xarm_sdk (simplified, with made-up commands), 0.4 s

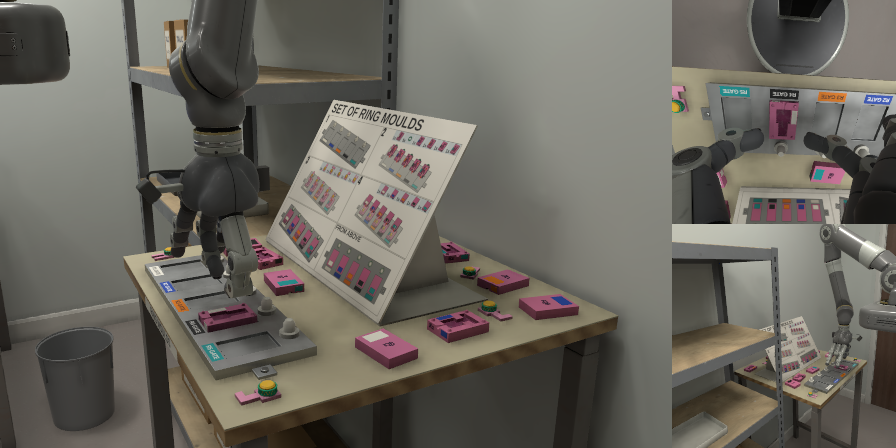R 322 -77 67, 0 2 -100, -1 100 2, 48, tips 0 -37 160, 30 124 157, 0 35 161, -30 121 160. Base. Camera 95 -827 376, 45 85 -28, 89 -46 0
arm.set_servo_cartesian([321.8, -76.9, 67.5, 178.9, 0.0, -179.5])
arm.set_gripper_position(271)
arm.move_thumb(0.0, -37.0, 160.1)
arm.move_index(30.3, 123.7, 157.1)
arm.move_middle(0.0, 34.8, 161.1)
arm.move_ring(-30.3, 120.8, 160.4)
base.move(0.0, 0.0, 0.0)

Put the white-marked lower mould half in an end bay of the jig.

arm.set_servo_cartesian([322.3, -76.0, 60.4, 178.9, 0.0, -179.5])
arm.set_gripper_position(275)
arm.move_thumb(0.0, -37.9, 160.3)
arm.move_index(30.3, 124.3, 156.5)
arm.move_middle(0.0, 35.1, 161.3)
arm.move_ring(-30.3, 123.6, 157.6)
base.move(-0.2, 0.0, 0.0)
